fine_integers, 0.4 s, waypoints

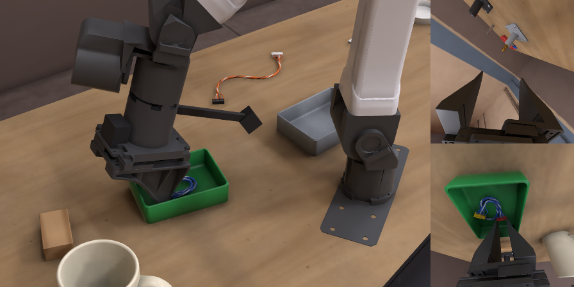R 290 -170 18, 19 24 -95, -80 59 0, 17. L 327 281 152, 91 -32 -26, 17 87 -46, 75. Camera -40 401 624, 32 -71 -63, -92 -40 -1
28960,-16952,1777,-12860,25491,1971,1721,32743,28108,15198,-1494,18710,-5745,7500

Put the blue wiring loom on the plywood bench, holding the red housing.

29002,-17256,5266,-12900,25552,1931,1446,32742,28106,15197,-1493,18711,-5745,7500
